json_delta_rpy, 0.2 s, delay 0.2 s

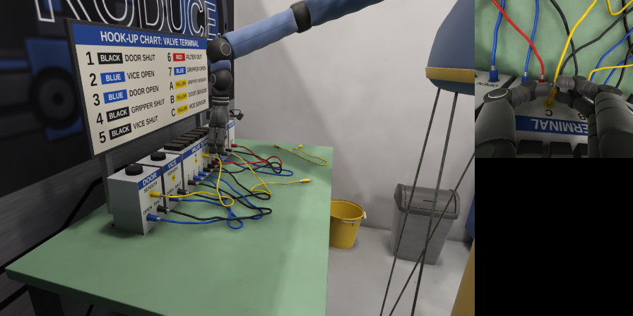R 708 -441 941, 5 6 -100, 18 98 7, 4, tips 0 -15 158, 15 12 160, -15 11 161. Base. Camera 673 596 1287, -3 -94 -33, -100 3 0

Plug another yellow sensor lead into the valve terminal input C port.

{"arm": {"position": {"x": 3.0, "y": -1.3, "z": 0.6}, "grip": 0.00}}
